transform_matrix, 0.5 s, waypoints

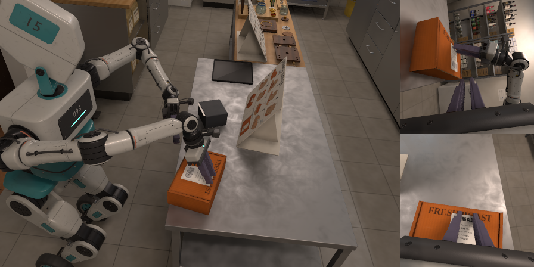R 657 3 91, 39 -1 -92, -4 -100 0, 30. L 487 111 141, 41 -90 -12, 5 -11 99, 14. Base. Camera 785 -789 1023, -16 73 -67, 96 26 5
right matrix: 0.921 -0.038 0.387 0.657 -0.036 -0.999 -0.012 0.003 0.387 -0.003 -0.922 0.091; gripper: 0.030
left matrix: 0.911 0.050 0.408 0.487 0.411 -0.114 -0.904 0.111 0.001 0.992 -0.125 0.141; gripper: 0.014
base: 0.000 0.000 0.000

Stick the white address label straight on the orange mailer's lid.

right matrix: 0.926 -0.038 0.376 0.658 -0.035 -0.999 -0.015 0.002 0.377 0.000 -0.926 0.081
left matrix: 0.911 0.050 0.409 0.487 0.413 -0.115 -0.904 0.122 0.001 0.992 -0.125 0.145
